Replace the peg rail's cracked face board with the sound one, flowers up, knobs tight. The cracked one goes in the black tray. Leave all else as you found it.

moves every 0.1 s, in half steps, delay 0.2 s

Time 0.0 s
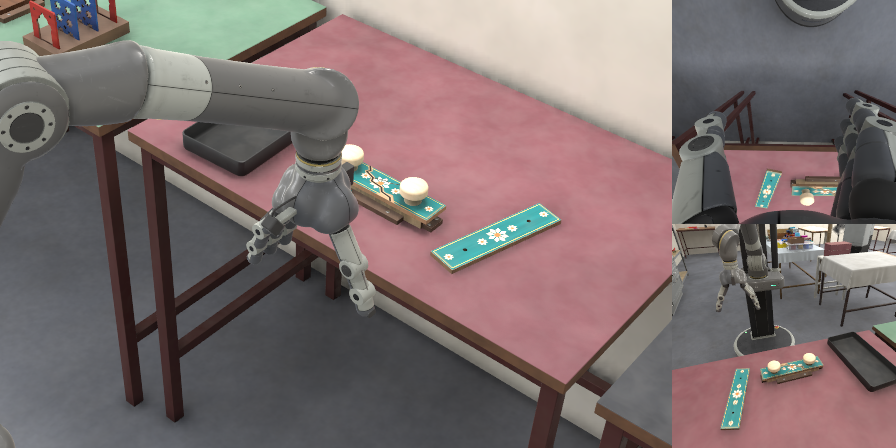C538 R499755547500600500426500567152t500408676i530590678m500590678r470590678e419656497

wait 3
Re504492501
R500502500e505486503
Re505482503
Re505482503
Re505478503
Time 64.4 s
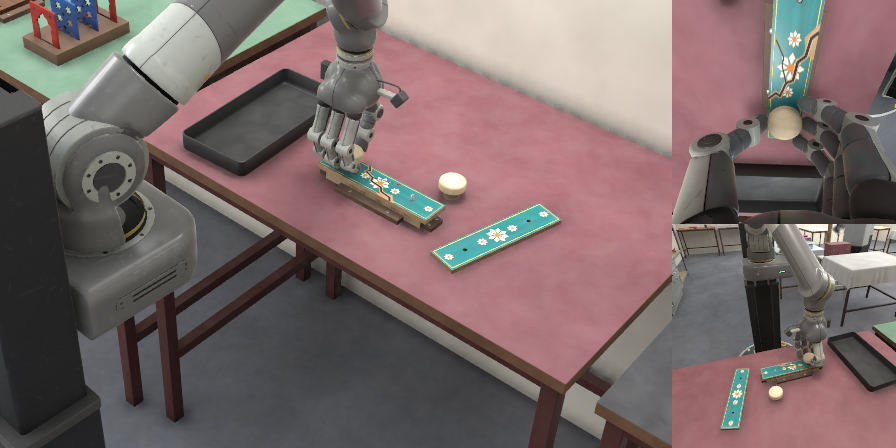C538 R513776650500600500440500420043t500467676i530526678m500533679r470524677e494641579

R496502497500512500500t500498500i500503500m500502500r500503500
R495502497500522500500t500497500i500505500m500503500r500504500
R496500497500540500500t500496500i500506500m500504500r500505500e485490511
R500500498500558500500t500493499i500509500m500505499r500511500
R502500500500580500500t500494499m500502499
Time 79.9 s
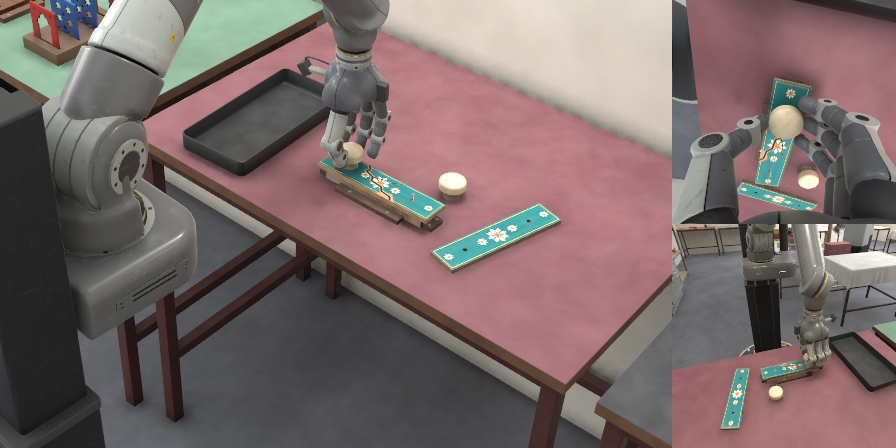C538 R513775650501600500542500591043t500468676i530527678m500535678r470527677e469635596

R498500502500386502500t500505499
R498500502500386500500m500491498
R500502500500388500500
R500502500500388502500
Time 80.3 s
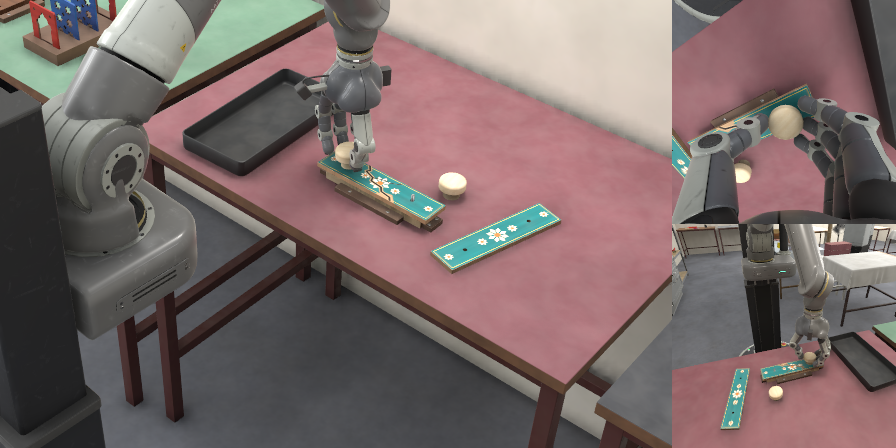C538 R513775650500600500456500590043t500468676i530527678m500534679r470527677e477636591

R500500502500386502500m500493499
R500500502500388500500r500501500
R498500502500392500500i500501500
R498500500500398502500m500493498
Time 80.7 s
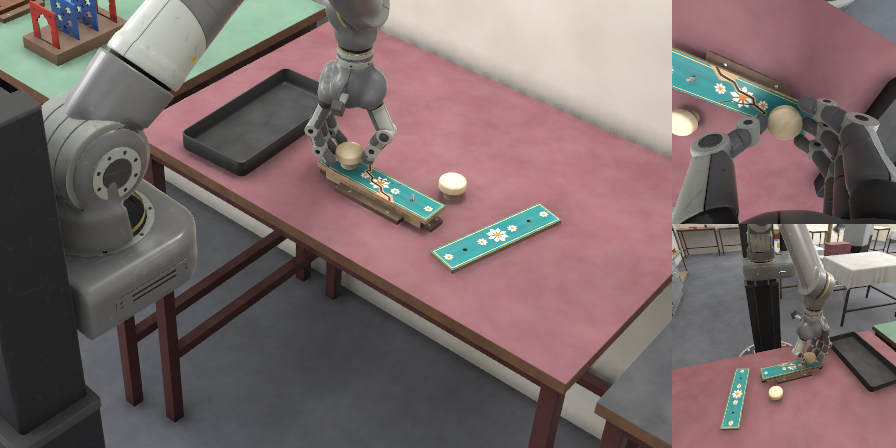C538 R513775650500600500403500523043t500467676i530526678m500533678r470526677e485637586

R498498500500404502500t500505499
R498496500502418500500
R498494500500438500500t500506498m500492498
R500494500500460500500i500499500r500499500
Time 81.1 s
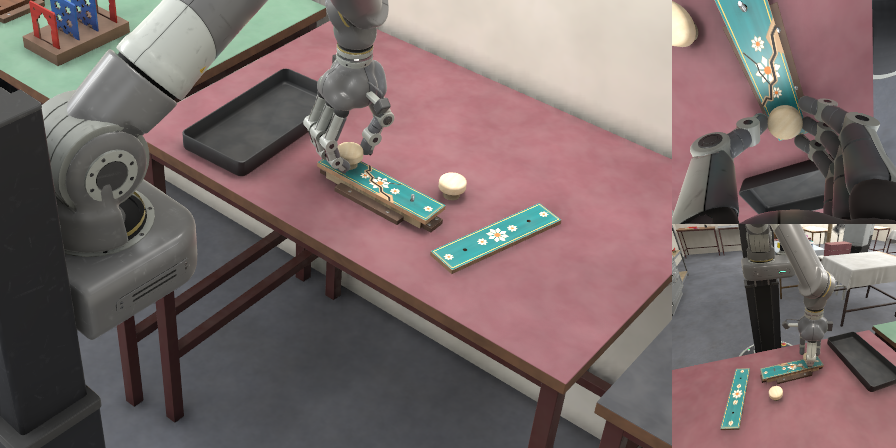C538 R513775650500600500416500446043t500467676i530527678m500533679r470527678e491639581

R502496502500478500500t500507498
R500498500500490500500m500491498
hold
hold
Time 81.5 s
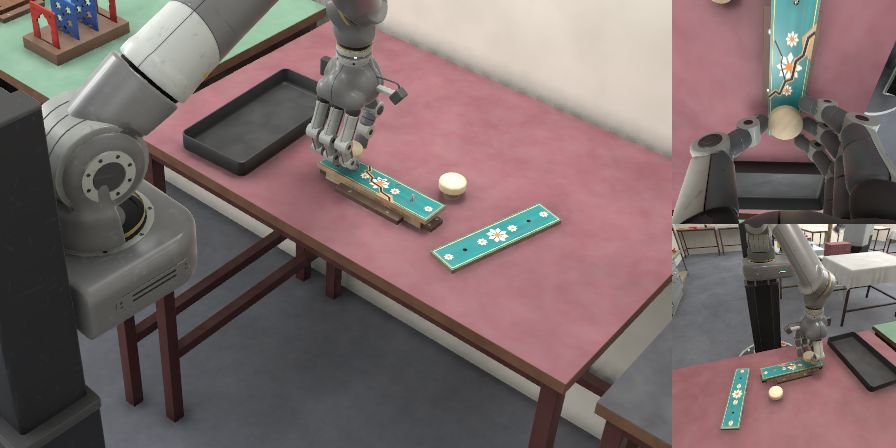C538 R513774651500600500439500421043t500468676i530527678m500534678r470527677e493640579

hold
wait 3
R500492502500502500500
R501484504500510500500
R508484512500528500500
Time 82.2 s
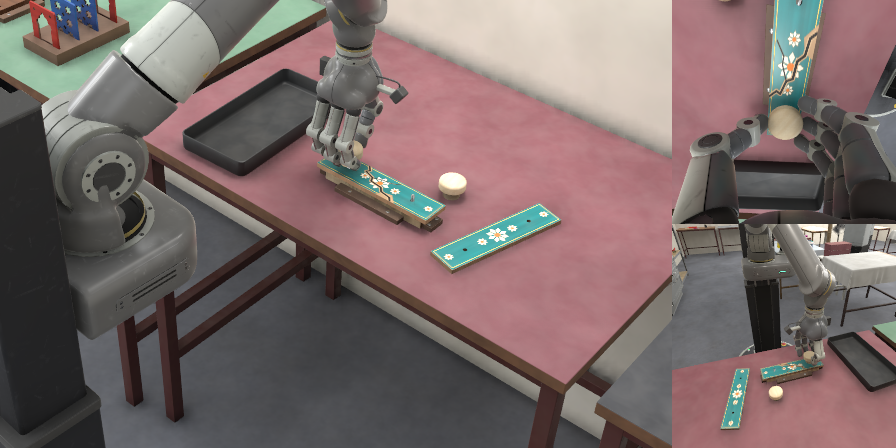C538 R513774650500600500440500420043t500468676i530526678m500534678r470527677e493639579

R512488519500550500500
R518494530500572500500
R523496537500590500500
R524498540500598500500
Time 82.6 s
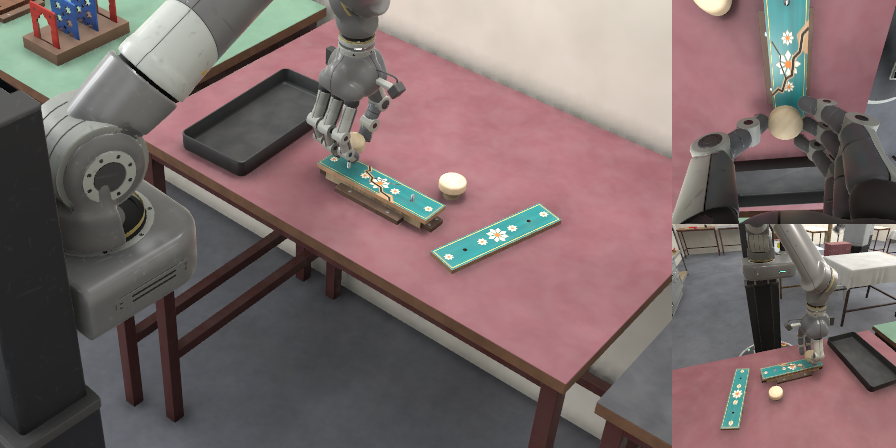C538 R514771653500600500424500435043t500468676i530526678m500534678r470527677e491639580

R526502542500602500500
R526504542500604498500
R524510542500600498500
R519530535500582498500
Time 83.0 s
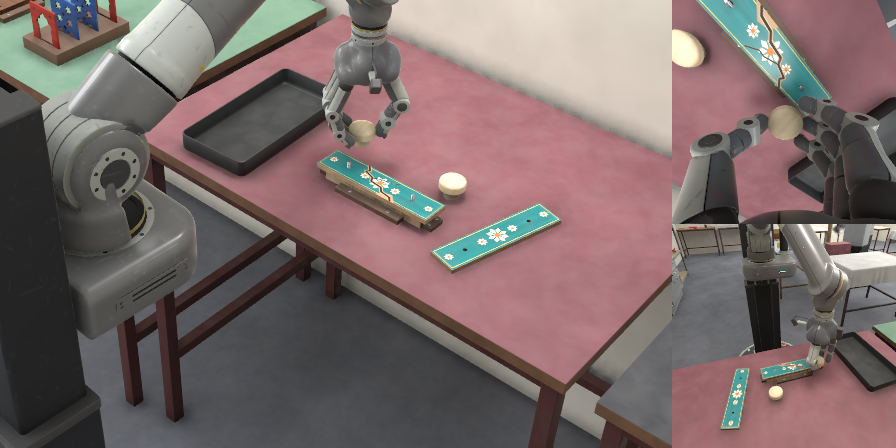C538 R520770662500600500400500503043t500468676i530526678m500534678r470526677e488644588

R514552523500558500500
R508552510500530500500
R504540503502508498500
R500528498
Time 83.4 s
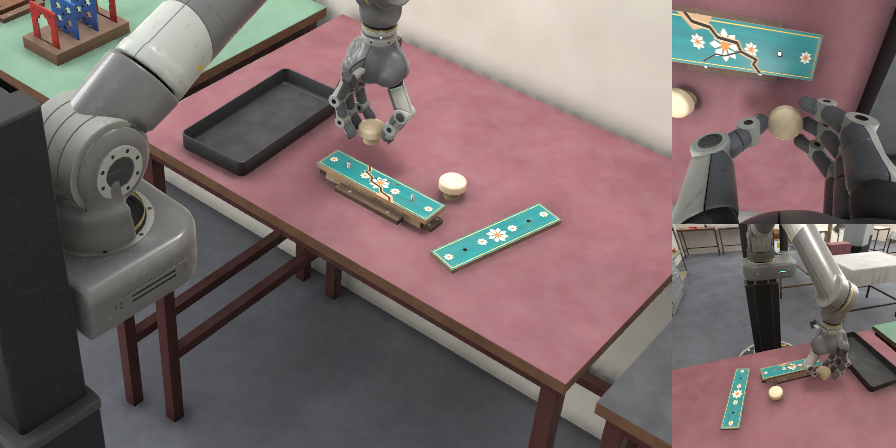C538 R524777670499600499421500562043t500468676i530526678m500534678r470526677e486653597

R498518498
R500510500
R500502500500500500500
hold
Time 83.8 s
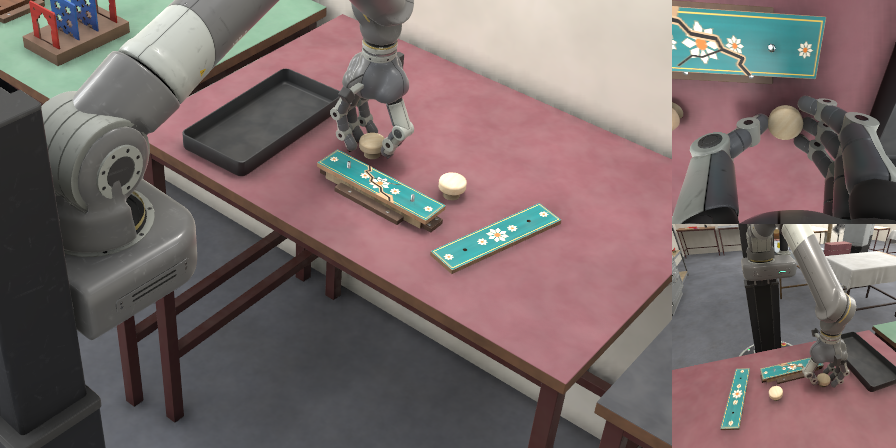C538 R524784670500600500424500565043t500468676i530526678m500534678r470526677e487657599

hold
Rt500504499m500493499
Rt500501500m500498500
Rt500499500i500501500m500501500r500501500
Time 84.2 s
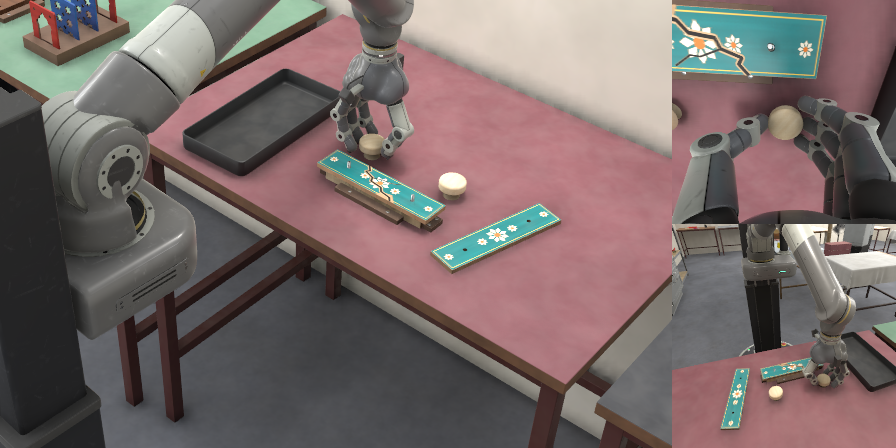C538 R524784670500600500424500565043t500468676i530526678m500534678r470526677e487657599

Rt500498500i500503500m500502500r500503500
Rt500497500i500504500m500503500r500504500
Rt500496500i500505500m500504500r500505500
Rt500488499i500514500m500511499r500514500
Rt500488499i500515500r500515500
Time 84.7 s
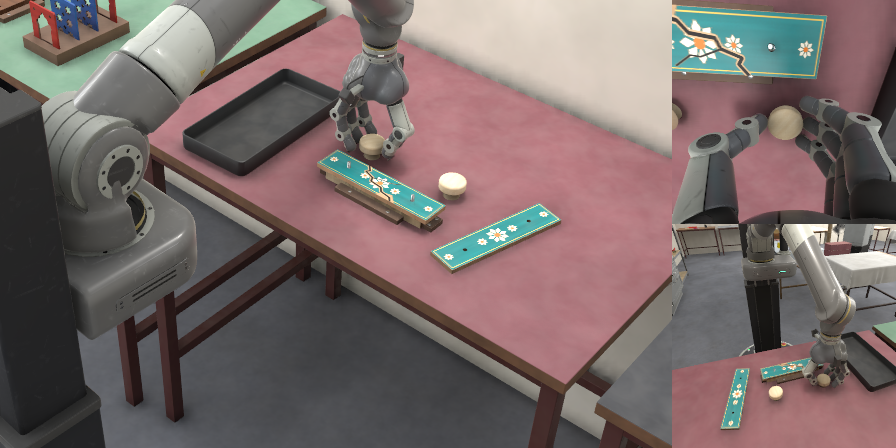C538 R524784670500600500424500565048t500465676i530529678m500537679r470529678e487657599

Rm500505499
Rt500495500m500501500
hold
hold
